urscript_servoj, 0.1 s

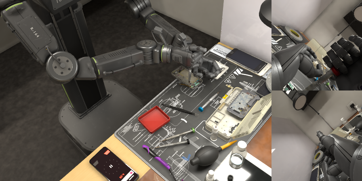R joints 46 5 -84 78 124 45 12, 555 180 161, 40 92 1, 91 -40 8, 0, tips 46 84 65, 19 39 48, 4 38 45, -11 35 39, -24 36 53. L joints 6 12 -13 84 127 -7 -24, 596 134 86, 58 -81 0, -81 -58 0, 12, tips 14 -22 91, 14 -56 92, 6 -36 62, -8 -33 55, -18 -33 50. Torso joints 706. Base. Camera 937 -415 763, -53 39 -75, 69 72 -11
servoj([0.8006, 0.0935, -1.4727, 1.3574, 2.1601, 0.7924, 0.2032]) # right
rq_move(255) # right
set_thumb([0.046, 0.084, 0.065]) # right
set_index([0.019, 0.039, 0.048]) # right
set_middle([0.004, 0.038, 0.045]) # right
set_ring([-0.011, 0.035, 0.039]) # right
set_little([-0.024, 0.036, 0.053]) # right
servoj([0.0966, 0.2138, -0.2200, 1.4738, 2.2085, -0.1231, -0.4164]) # left
rq_move(217) # left
set_thumb([0.014, -0.022, 0.091]) # left
set_index([0.014, -0.056, 0.092]) # left
set_middle([0.006, -0.036, 0.062]) # left
set_ring([-0.008, -0.033, 0.055]) # left
set_little([-0.018, -0.033, 0.050]) # left
set_torso([0.706])
set_base([0.000, 0.000, 0.0000])

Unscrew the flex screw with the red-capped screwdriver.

servoj([0.8000, 0.0925, -1.4727, 1.3559, 2.1572, 0.7927, 0.2063]) # right
set_index([0.019, 0.041, 0.047]) # right
set_middle([0.004, 0.040, 0.045]) # right
set_ring([-0.011, 0.037, 0.038]) # right
set_little([-0.024, 0.037, 0.053]) # right
servoj([0.0698, 0.2896, -0.2160, 1.4996, 2.2320, -0.1751, -0.3727]) # left
set_index([0.014, -0.057, 0.092]) # left
set_base([0.000, 0.000, 0.0001])
